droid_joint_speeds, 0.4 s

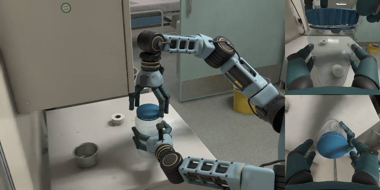R joints -33 140 48 69 -49 97 65, 516 -308 175, 10 11 -99, -69 72 1, 94, tips 19 -55 131, 19 55 131, -19 55 131, -19 -55 131. L joints 105 -14 -124 51 -127 -37 -23, 517 -303 86, 0 -100 -7, -100 0 0, 89, tips 19 52 132, 19 -53 132, -19 -53 132, -19 52 132. Torso joints 485. Camera 780 525 675, -25 -85 -46, -95 30 -4

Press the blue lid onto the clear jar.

[0.24, 0.01, 0.02, 0.05, 0.09, 0.21, 0.10, 0.16, 0.000, 0.000, 0.000, 0.000, 0.000, 0.000, 0.000, 0.000, 0.000, 0.000, 0.000, 0.000, 0.08, 0.00, 0.17, 0.18, 0.13, 0.37, -0.14, 0.33, 0.000, 0.000, 0.000, 0.000, 0.000, 0.000, 0.000, 0.000, 0.000, 0.000, 0.000, 0.000, 0.000]
